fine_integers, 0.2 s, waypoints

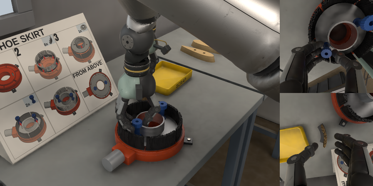R 540 -128 98, 0 8 -100, 21 98 8, 43, tips 0 -31 145, 23 28 146, 0 30 147, -23 29 146. L 449 80 90, 0 0 -100, -82 -57 0, 26, tips 0 22 145, 23 -16 146, 0 -21 147, -23 -15 145. Base. Camera 121 671 593, 40 -75 -53, -88 -48 0
53996,-12811,9771,-3284,-31166,-1217,4256,0,-3060,14498,2303,2840,14648,0,2966,14693,-2303,2864,14634,44855,7961,9021,27834,-14563,68,2598,0,2246,14532,2303,-1559,14598,0,-2121,14745,-2303,-1544,14516,0,0,0

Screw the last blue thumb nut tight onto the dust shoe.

54003,-12804,9767,-3285,-31165,-1211,4275,0,-3126,14513,2303,2877,14655,0,3009,14691,-2303,2822,14658,44823,7976,8962,30439,-7805,48,2873,0,2400,14520,2303,-1860,14597,0,-2426,14746,-2303,-1841,14516,-11,0,3
